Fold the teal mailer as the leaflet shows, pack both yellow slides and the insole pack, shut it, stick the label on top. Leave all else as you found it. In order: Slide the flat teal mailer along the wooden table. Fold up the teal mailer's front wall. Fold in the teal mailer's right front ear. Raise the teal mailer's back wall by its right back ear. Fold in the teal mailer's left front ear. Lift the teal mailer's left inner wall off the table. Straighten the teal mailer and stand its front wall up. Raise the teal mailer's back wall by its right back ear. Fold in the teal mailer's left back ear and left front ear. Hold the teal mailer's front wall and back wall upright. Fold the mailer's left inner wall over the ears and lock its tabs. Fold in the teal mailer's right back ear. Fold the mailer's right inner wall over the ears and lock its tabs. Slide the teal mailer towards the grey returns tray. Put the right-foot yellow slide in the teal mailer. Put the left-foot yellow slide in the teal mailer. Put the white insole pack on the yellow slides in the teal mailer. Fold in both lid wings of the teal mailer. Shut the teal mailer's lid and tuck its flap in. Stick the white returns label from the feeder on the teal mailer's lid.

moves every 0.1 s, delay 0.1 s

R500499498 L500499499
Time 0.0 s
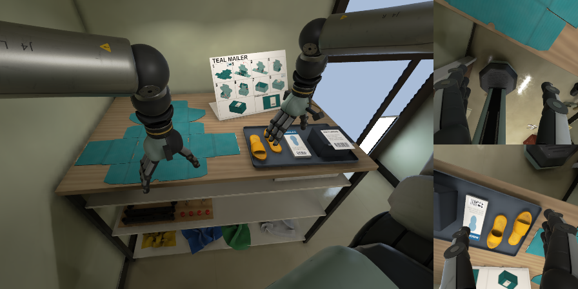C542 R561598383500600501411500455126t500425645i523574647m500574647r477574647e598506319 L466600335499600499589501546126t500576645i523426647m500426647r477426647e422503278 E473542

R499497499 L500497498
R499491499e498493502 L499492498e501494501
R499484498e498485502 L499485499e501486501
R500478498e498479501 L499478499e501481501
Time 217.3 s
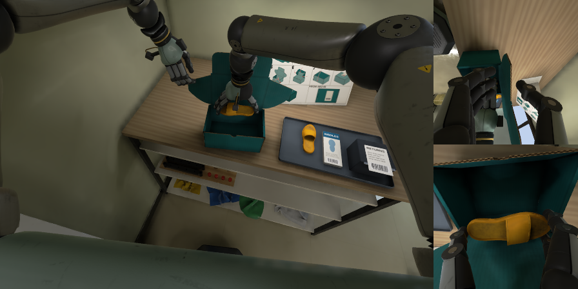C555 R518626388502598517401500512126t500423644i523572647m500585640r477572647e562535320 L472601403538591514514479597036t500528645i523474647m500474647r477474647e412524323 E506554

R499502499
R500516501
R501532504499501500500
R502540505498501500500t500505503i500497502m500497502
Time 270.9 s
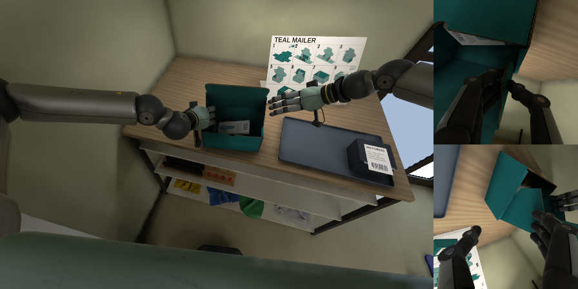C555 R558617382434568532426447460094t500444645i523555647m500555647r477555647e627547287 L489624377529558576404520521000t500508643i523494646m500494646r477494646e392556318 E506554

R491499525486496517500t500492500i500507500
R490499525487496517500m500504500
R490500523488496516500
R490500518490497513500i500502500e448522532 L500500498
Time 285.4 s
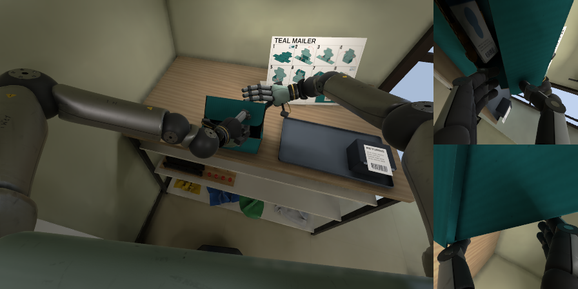C555 R532624395407537504463412469117t500432645i523566647m500566647r477566647e595566311 L522621358553553566532415542037t500534644i523479646m500479646r477479646e407559325 E506554

R500500496503499500500 L497503496486494511500t500510500i500492500m500492500r500492500
R500500496503499500500t500501500 L497504496485494511500t500511500i500491500m500491500r500491500
R500500496503499500500 L497503496486494510500t500514499i500489500m500489500r500489500
R500500495503498500500 L498502495487495509500t500516499i500488500m500488500r500488500
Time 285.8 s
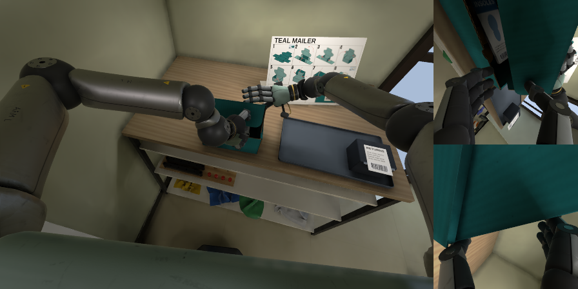C555 R532625395407537504463413466116t500432645i523566647m500566647r477566647e596566311 L520623356539572558539430560058t500544644i523469647m500469647r477469647e418556329 E506554

R500501495504498500500i500499500 L498501494487495509500t500518499i500488500m500488500r500488500e526484506
R500501495504498500500 L498501494486495508500t500518499i500489500m500489500r500489500e524478505
R500500495504498500500 L498501494486496508500t500515499e522475503
R500500495504498500500 L498501495487496508500e520475501
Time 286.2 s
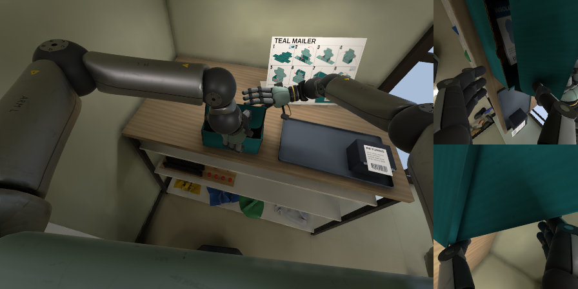C555 R532625394407537504464415461116t500433645i523567647m500566647r477566647e598566310 L519624353527585546542447574085t500559644i523456647m500456647r477456647e429549332 E506554

Ri500498500 L499500496491497506500t500506499e514481500
Lt500503500
R499500497501499499500t500500499 L498500500498499501500t500501500
Lt500498500
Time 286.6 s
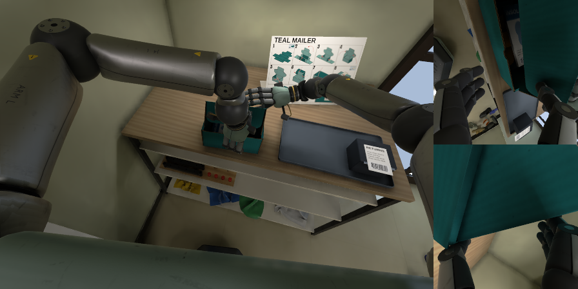C555 R532625393407537504464416459116t500433645i523566646m500566647r477566647e598566309 L519624352521590538543457579093t500564644i523453647m500453647r477453647e434541332 E506554

R500500498i500499500 Lt500496500
R500500498 Lt500495500
Lt500495501
Lt500495501
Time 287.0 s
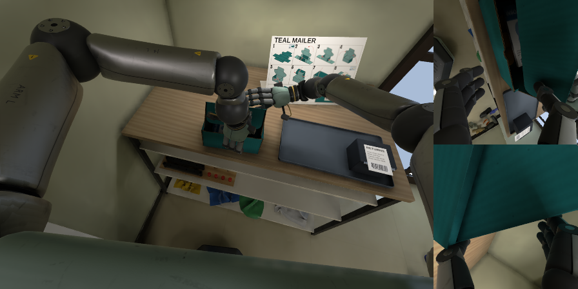C555 R532625393407538504464417458116t500433644i523566646m500566647r477566647e598566310 L519624352520590538543457579089t500560644i523453647m500453647r477453647e434541332 E506554

Rt500499501 Lt500496501
Lt500496501
hold
hold
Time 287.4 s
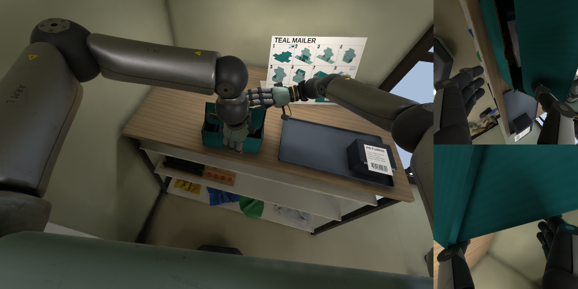C555 R532625393407538504464417458117t500432645i523566646m500566647r477566647e598566310 L519624352520590538543457579084t500555645i523453647m500453647r477453647e434541332 E506554

hold
R500500498503499500500t500501500 L499501500
R500500497505498500500 L498503501t500501500e502497500
R500501496505498500500i500498501 L498505501t500502500e503494500
R501501495505498500500 L498505501t500503500e502493499
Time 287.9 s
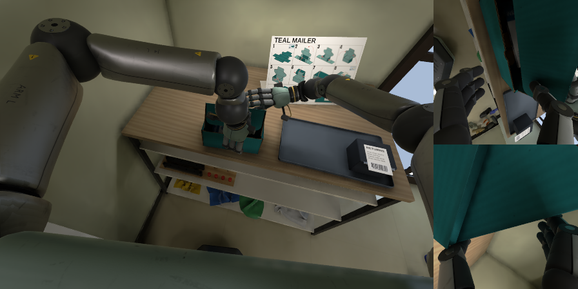C555 R532625393407538504465418455116t500432645i523566646m500566647r477566647e599566309 L518625352520591537543458580082t500553645i523453647m500453647r477453647e434541332 E506554

R501502495506498500500 L498506500t500504500e501501500
R501502494507497500500 L499507499t500505500e502506501
R501501494507497500500 L499508498500499500500t500506500
R501503494507497499500 L498509497t500507499
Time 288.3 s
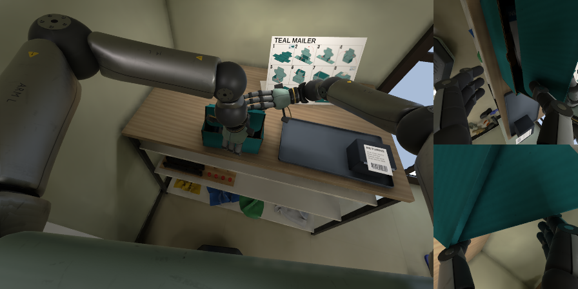C555 R532626392407537505466422448116t500432645i523566647m500566647r477566647e601566308 L518628352520591537543458580081t500552645i523453647m500453647r477453647e435540332 E506554

R501503494507497499500 L498509498t500507499
R501502495507496500500 L498508498t500507499
R501503495507496500500 L498504495t500507499
R501504496508496499500 L496500492
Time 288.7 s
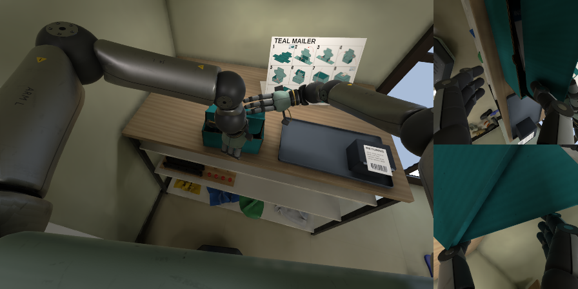C555 R533627390407537504468427439116t500432645i523566647m500566647r477566647e602566308 L518632351520591537543458580084t500555645i523453647m500453647r477453647e435543332 E506554

R502504497509496499500i500499500 L494495488t500506499
R502503498510496500500 L492490485t500498500i500502500m500501500r500502500
R502504498511496500500 L489487485500501500500t500490500i500505500m500505500r500505500
R502504497510496499500 L487486487500502500500t500485500i500509500m500508500r500508500
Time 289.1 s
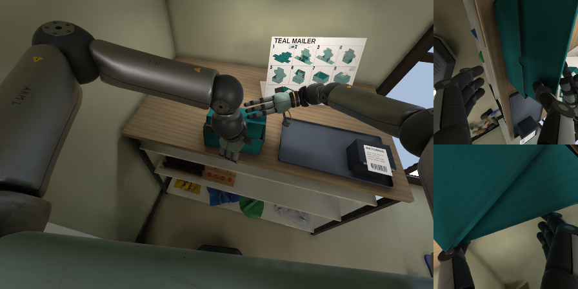C555 R533629390407537504471435430116t500432645i523568646m500566647r477566647e602567307 L515631347520591537543458580088t500559645i523453647m500453647r477453647e433542332 E506554

R501504496510496499500 L483487494499505500500t500484500i500511500m500511500r500511500
R502504495510496499500i500496501 L480487499499508500500t500488500i500512500m500512500r500512500
R502504495510496499500 L479486502500509500500t500492500i500511500m500512500r500512500
R501503496509496500500 L479486502500509500500t500493500i500505500m500505500r500505500
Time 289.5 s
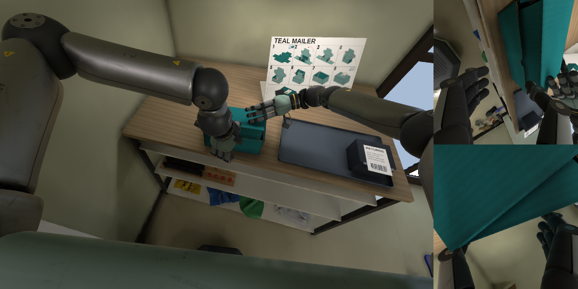C555 R534631389407537504475446420116t500433645i523567646m500566647r477566647e602567307 L509626344522591535549458577062t500543645i523464647m500463647r477464647e424538330 E506554

R502504496510496500500i500497501 L479486503499509501500t500491500i500505500m500505500r500505500
R502505495510496499500 L478486503499510501500t500493500i500501500m500501500r500501500
R502504496510496499500 L479486503500510500500t500496499i500504499m500504499r500504499e470495487
R502503496510497500500 L480487503500508500500t500499500i500501500m500502500r500501500e472494487
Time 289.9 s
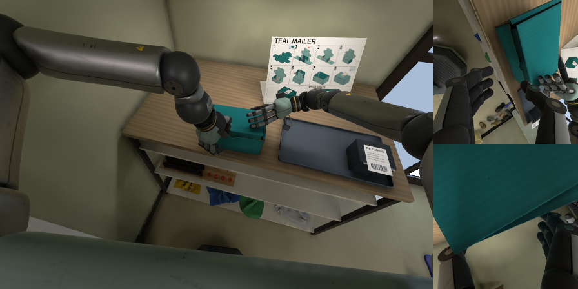C555 R535633387407538504479457412116t500433645i523565647m500566647r477566647e603567306 L500620345526591531559459570047t500535645i523471647m500470647r477471647e410536326 E506554

R501502497506498500500 L487492501499505500500t500497500i500501500r500501500
Lt500496500i500501500m500502500r500502500
Lt500490498i500505499m500505499r500505499
Ri500500499 Lt500498500i500500501m500499500r500499500
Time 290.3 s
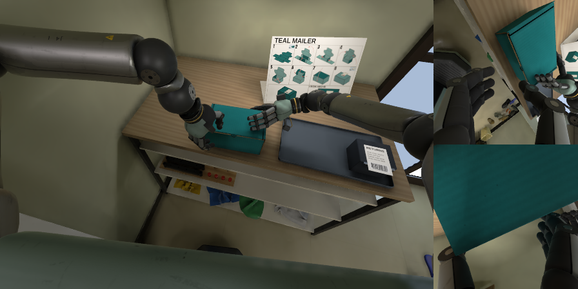C555 R535633387407538504482465408116t500433645i523564647m500566647r477566647e604568306 L495616346529591528565459565042t500532645i523472646m500472647r477472647e402534322 E506554

Li500499500m500498500r500499500
Lt500502501
Li500499500m500499500
R500501499i500500501
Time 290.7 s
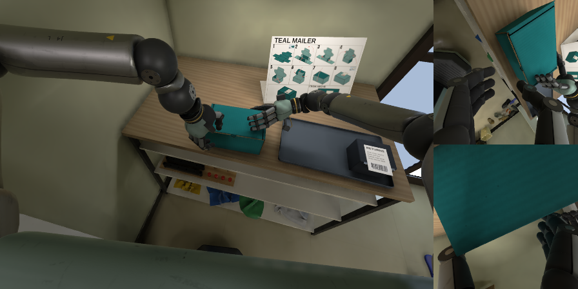C555 R535634387407537504482465408116t500433645i523565646m500566647r477566647e604568306 L495616346529591528565460565039t500529645i523473647m500472647r477473646e402534322 E506554

R500502499i500501501
R500502498
R500502498
hold
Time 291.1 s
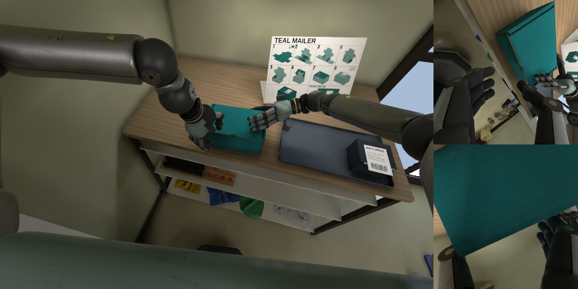C555 R536634387407537504482465408116t500433645i523566647m500566647r477566647e604568306 L495616346529591528565460565040t500530645i523472647m500472647r477473646e402534322 E506554

R499500499
hold
Ri500499500
hold
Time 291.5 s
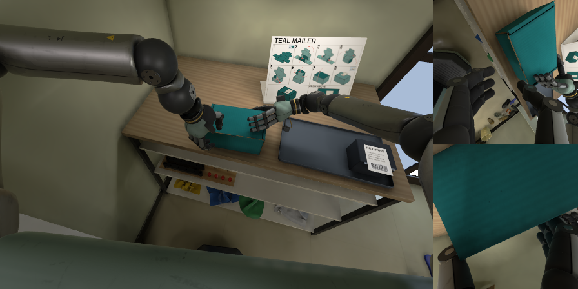C555 R536635387407537504482465408116t500433645i523567647m500566647r477566647e603569306 L495616346529591528565460565040t500530645i523472647m500472647r477473646e402534322 E506554

hold
R499498498 L500498499
R499493498e496496501 L500493499e501494501
R500486499i500499500e496489502 L500486499e501487501
R500479499e496483502 L499480498e501481500
R499475498e498479501 L499475498e500479500
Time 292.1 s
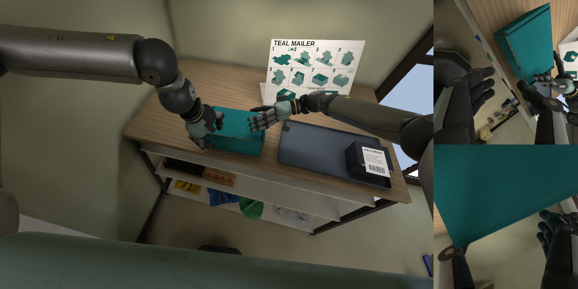C555 R536635387407538504482465408116t500433645i523566647m500566647r477566647e603570306 L495616346529591528564460565040t500530645i523472647m500472647r477473646e402535322 E506554

R499472499e499477501 L499472499e501477500
R500476498i500501500e498480501 L500476499e501480500
R500478499e497482502 L500479499e501481501
R500481499e495484502 L500482499e501482501
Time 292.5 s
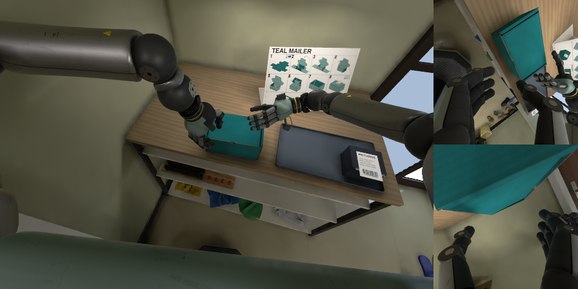C555 R536633387407538504482465408116t500433645i523566647m500566647r477566647e604568306 L495614346529591528565460565040t500530645i523472647m500472647r477473646e402534322 E506554

R499479498e496483502 L499480499e501481501
R499477498e497481501 L499477499e501479501
R500478498e496481502 L500477498e501480501
R500478498e495481502 L500478498e501480501
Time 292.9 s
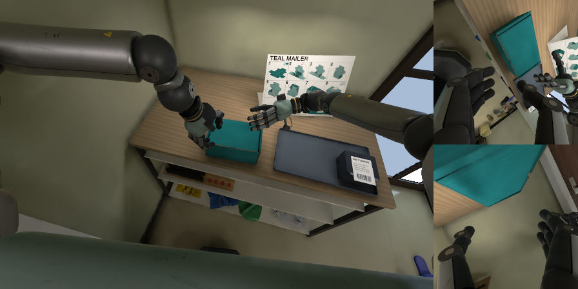C555 R536634387407537504482465408116t500433645i523566647m500566647r477566647e604569305 L494614346529592528565460565040t500530645i523472647m500472647r477473646e402534322 E506554

R499477499e495480502 L500478499e501479501
R499478499e495481502 L499479499e501479501
R500482499e493483503 L499482499e501481501
R500488498e494490503 L499489499e501489501
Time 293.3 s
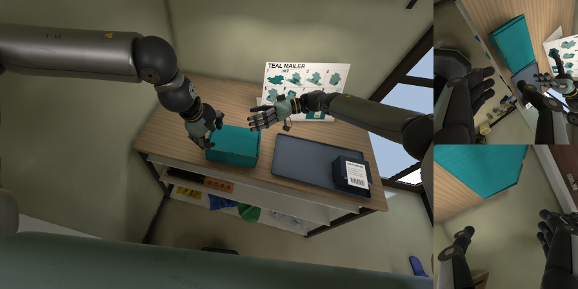C555 R535634387407537504482465408116t500433645i523566647m500566647r477566647e604569306 L494615346529591528565460565040t500530645i523472647m500472647r477473646e402535322 E506554

R499495498
hold
hold
L500498498
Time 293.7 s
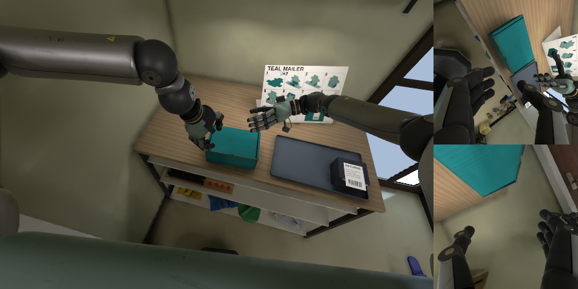C555 R535635387407538504482465408116t500433645i523566647m500566647r477566647e603569306 L494616346529592528564460565040t500530645i523472647m500472647r477473646e402534322 E506554

hold
R503499495499502501500t500502500i500498500m500498500r500498500 L499500500501501500500t500497500i500503500m500502500r500502500
R513503487495508505500t500506500i500494500m500494500r500495500 L498504506501503500500t500494500i500506500m500506500r500505500
R523506479490514508500t500509500i500491500m500491500r500491500 L498508510501505499500t500491500i500509500m500509500r500509500
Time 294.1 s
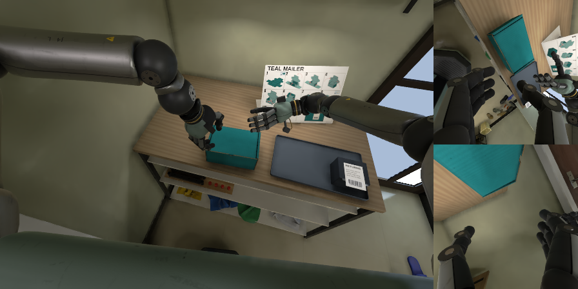C555 R537635386407536506480464409114t500434645i523565647m500565647r477565647e604569305 L494617346529591529565459564038t500529645i523473647m500473647r477473646e402534322 E506554

R527507475488517509500t500510500i500490500m500490500r500490500 L499509512501506499500t500489500i500511500m500511500r500511500
R527506475488518509500t500508500i500489500m500489500r500489500 L498509512501506499500t500496500i500501500m500501500r500501500
R526506475489517509500t500506500i500489500m500489500r500489500 L497510512501506498500t500494498i500503499m500503499r500502499
R525505476489517510500t500505500i500488500m500488500r500489500 L496510512501506498500t500498500i500502500m500502500r500501500
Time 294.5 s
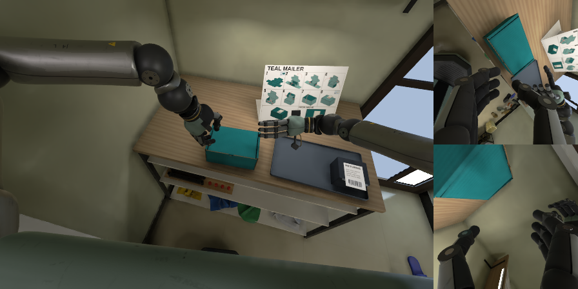C555 R548639377407527524465445424092t500443645i523553647m500553647r477553647e620574290 L494621352533591527570458558022t500520645i523481647m500481647r477481646e399538321 E506554

R525506476489517510500t500506500i500488500m500488500r500489500 L496510513501506499500t500495500i500505500m500505500r500504500
R525506476489517509500t500507500i500488500m500488500r500489500 L497509513501506499500
R525506476489516509500t500509500i500488500m500488500r500488500 L497509512501506498500i500504500m500504500r500504500
R526506476488517510500t500509500i500488500m500488500r500488500 L496510512501506498500t500497499m500502500r500501500
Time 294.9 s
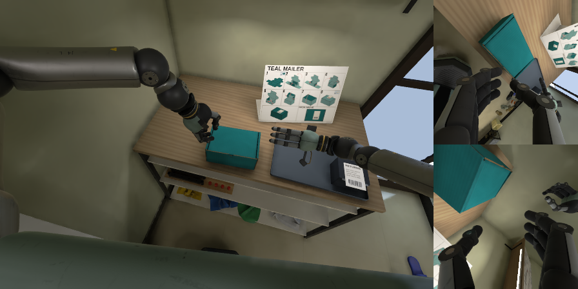C555 R560642367412520543457428445073t500449645i523540647m500539647r477541647e631579272 L493626358537590524574456550014t500516645i523485647m500485646r477484646e397542320 E506554

R524506477489517510500t500510500i500488500m500488500r500488500 L497509512501506499500t500500501i500501500m500500501r500499500
R524506477489517509500t500510500i500488500m500488500r500488500 L497509512500506499500t500499500i500501500m500501500r500502500
R524506477489516509500t500510500i500495500m500495500r500489500 L497509512500506498500t500496498i500502499m500502499
R525506476489516509500t500510500i500495500m500495500r500494500 L497510513501506498500t500501500i500499500m500501499r500502500
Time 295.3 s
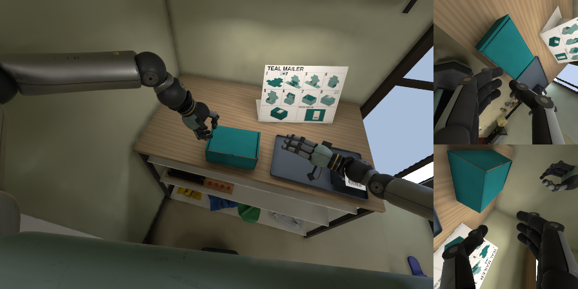C555 R572645358423518561457415471049t500459646i523526647m500526647r477527647e637579256 L492630364541589521578454543011t500515645i523487647m500486647r477485646e396546320 E506554

R524506476489517509500t500511500i500496500m500496500r500496500 L496510512501506499500t500501500i500500501m500501500
R525505477489518509500t500512500 L497509512501506499500t500502501i500499500
R524505477489517509500t500503500i500499500m500499500r500498500 L497509512501506498500
R524506477488517510500t500508498i500495499m500495499r500495499 L497510512501506498500
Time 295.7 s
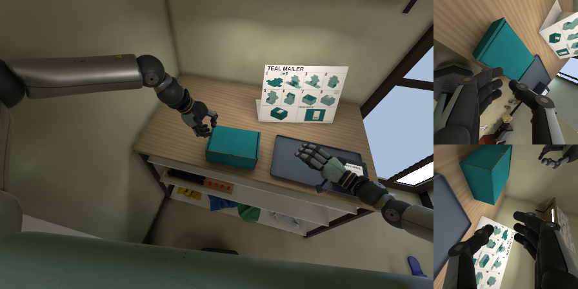C555 R583648349438520576465407496033t500471646i523522647m500522647r477522647e640576244 L491635370544588518580452535010t500515645i523487647m500487647r477487646e397548321 E506554

R524506478489517510500t500503499i500499500m500499500r500499500 L496510512501506499500
R525507478489517509500 L497509513501506499500
R525507478489517508500t500507498i500498499m500498499r500498499 L497509512501506499500
R526508477490517507500t500501500i500501500m500501500r500501500 L497510512501506498500
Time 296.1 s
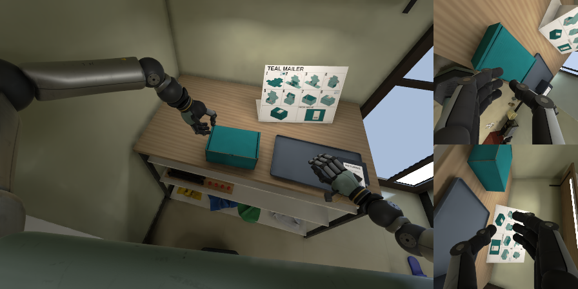C555 R595651340456527585480404520028t500474645i523520647m500520647r477520647e642570237 L490639375547587515582450527010t500515645i523487646m500487647r477487646e398551322 E506554

R531512475495517505500t500501500i500500499m500501500 L497510512501506498500
R536515473499517502500t500504500i500498500m500498500r500499500 L496509512501506499500
R538517473500517500500t500507498i500496499m500496499r500496499 L497509512501506499500
R539518473500517499500t500500501i500502501m500502500r500502500 L497510513501506499500
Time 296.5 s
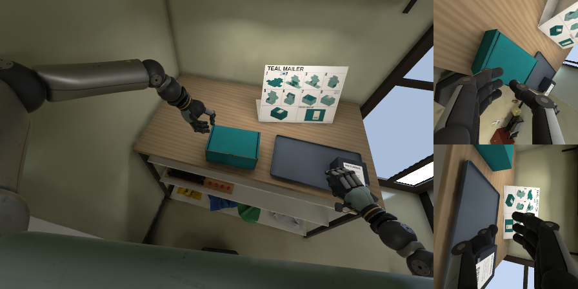C555 R610657329476531592493405530024t500478644i523519646m500519646r477519646e643568232 L489644381550586511584448519010t500515645i523487646m500487647r477487646e402553324 E506554

R538519474500517499500t500498501i500503501m500503501r500502501e497513500 L497510512501506498500
R538519475501518499500m500503501r500503501 L497509512501506498500
R537518475501518500500 L497509512501506499500
R532516477500515500500 L497508511501505499500
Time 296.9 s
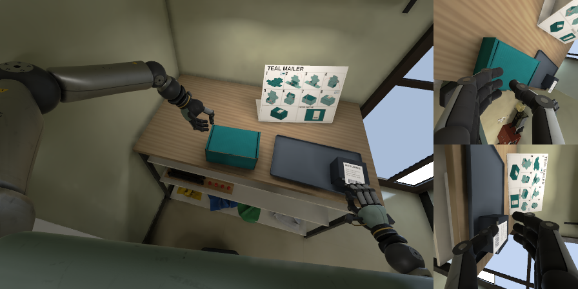C555 R628666318501531595500405531025t500478645i523521647m500521647r477521647e642573231 L488648387553584507584446511010t500515645i523487646m500487647r477487646e406556326 E506554

R518509487500509499500
R505502496 L498501501
hold
hold
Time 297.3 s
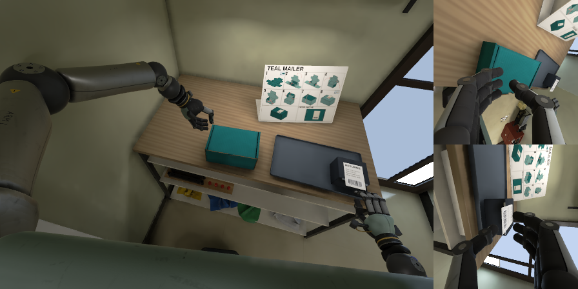C555 R635669314511531595503405530026t500477645i523521647m500521647r477521647e640577230 L488650389554584506584446508010t500515645i523487646m500487647r477487646e409557327 E506554

hold
hold
R499499501
hold
hold
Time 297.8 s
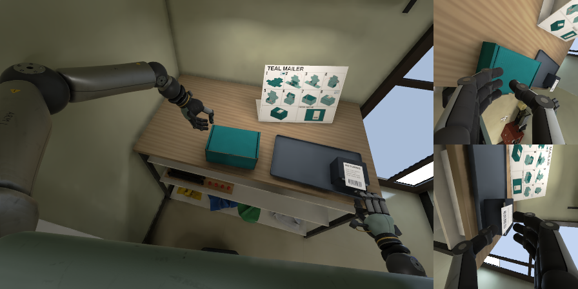C555 R635669314511531595503405530026t500477645i523521647m500521647r477521647e640577230 L488650389554584506584446508010t500515645i523487646m500487647r477487646e409557327 E506554

R499501501
R504509508
R509516515
R510515518
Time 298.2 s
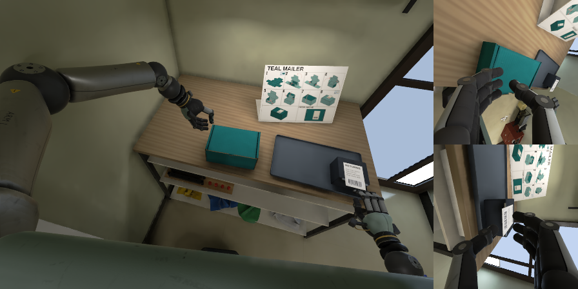C555 R636671316511531595503405530026t500477645i523521647m500521647r477521647e640578231 L488650389554584506584446508010t500515645i523487646m500487647r477487646e410557327 E506554

R508510518
R506504517
R504500516t500502500i500498500m500498500r500497500
R503499513t500505500i500495500m500495500r500494500
